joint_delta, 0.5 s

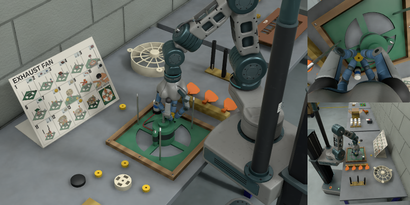R joints 28 -83 4 137 0 39 24, 357 137 888, 0 0 -100, 86 52 0, 21, tips 0 -20 158, 20 0 158, 0 20 158, -20 0 157. Torso joints 578. Base. Camera -609 1089 2024, 58 -52 -63, -67 -74 0

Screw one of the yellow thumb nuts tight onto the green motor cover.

R504499503496498501084508t500497500i502500499m500503499r497500500 B500500500
